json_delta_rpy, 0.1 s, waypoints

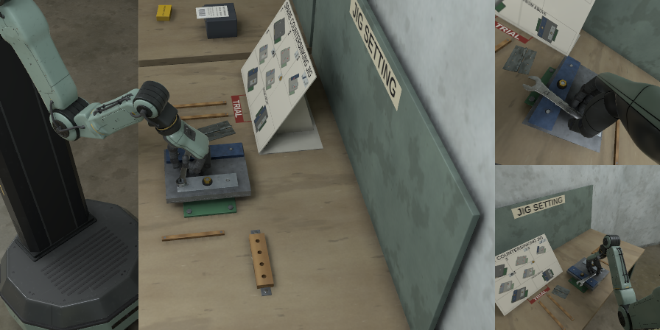R 499 170 75, -24 -13 -96, 68 69 -26, 26, tips 19 34 148, 31 80 150, 8 79 150, -14 48 79. Base. Camera 1446 -551 1223, -50 51 -70, 71 70 0

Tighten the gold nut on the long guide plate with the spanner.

{"arm": {"position": {"x": 0.0, "y": 0.0, "z": 10.0}, "rotation": {"roll": 3.7, "pitch": -5.3, "yaw": 0.6}, "grip": 0.25, "thumb": {"thumb_x": 0.0, "thumb_y": -1.6, "thumb_z": 0.0}, "index": {"index_x": 0.1, "index_y": -0.2, "index_z": 0.0}, "middle": {"middle_x": -0.2, "middle_y": 2.1, "middle_z": -0.3}, "ring": {"ring_x": 0.0, "ring_y": -0.1, "ring_z": 0.5}}, "base": {"forward": 0.3, "left": 0.0, "turn_left": 0.0}}
